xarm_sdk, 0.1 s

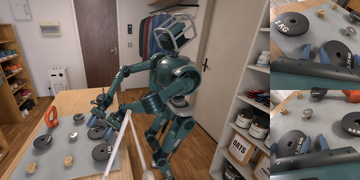R 650 104 27, 64 49 -60, 59 -81 -3, 30. L 552 248 29, 66 45 -60, 57 -82 1, 30. Base. Camera 500 898 632, -19 -89 -42, -98 21 -1
right.set_servo_cartesian([650.0, 104.1, 27.1, -177.1, -53.4, 33.9])
right.set_gripper_position(229)
left.set_servo_cartesian([552.3, 248.0, 28.7, 179.0, -52.9, 35.3])
left.set_gripper_position(229)
base.move(0.0, 0.0, 0.0)

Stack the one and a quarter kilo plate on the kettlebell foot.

right.set_servo_cartesian([650.6, 104.1, 25.8, -177.0, -53.2, 33.8])
left.set_servo_cartesian([546.5, 255.3, 27.9, 178.6, -52.7, 35.3])
left.set_gripper_position(232)
base.move(0.1, 0.1, 0.0)
